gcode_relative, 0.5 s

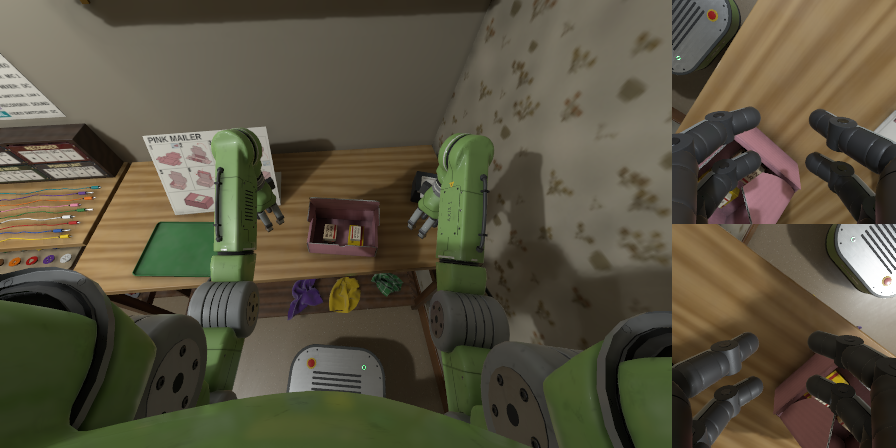R 482 -227 212, 0 1 -100, -71 71 1, 34, tips 19 -25 146, 18 25 146, -18 25 146, -18 -25 146. L 477 224 209, 1 0 -100, 71 71 1, 34, tips 18 25 146, 18 -25 147, -18 -25 147, -18 25 147. Base. Camera 105 -6 781, 54 4 -84, 7 -100 -1

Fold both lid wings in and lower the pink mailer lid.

T1 G91 G1 X-1.1 Y4.6 Z1.5 A-0.2 B-0.1 C0.0 S34.6
T2 G91 G1 X-0.9 Y4.7 Z-0.4 A-0.2 B-0.1 C0.0 S34.1
M100 (base) -0.2 1.0 0.1
